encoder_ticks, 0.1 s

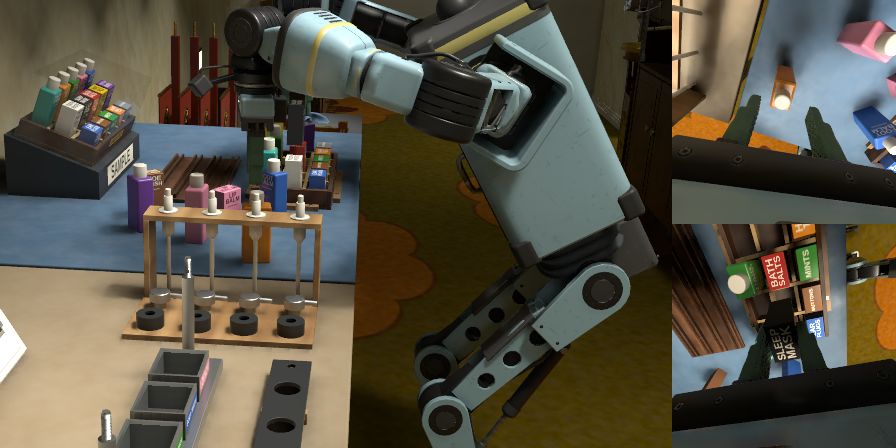R joints 136 5 -83 95 105 -97 2, 416 51 167, 2 -1 -100, -100 0 -2, 29. L joints 148 74 -103 106 -79 101 42, 451 428 144, -1 0 -100, 17 -99 0, 52. Torso joints 358. Base. Camera 298 1829 525, 2 -95 -31, -100 -3 4
3596,2105,1101,3128,3247,943,2071,29,3736,2889,871,3253,1151,3197,2524,52,358,0,0,2048

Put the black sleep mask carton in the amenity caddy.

3560,2113,1082,3149,3219,969,2076,23,3717,2902,866,3272,1138,3177,2534,52,358,0,0,2048
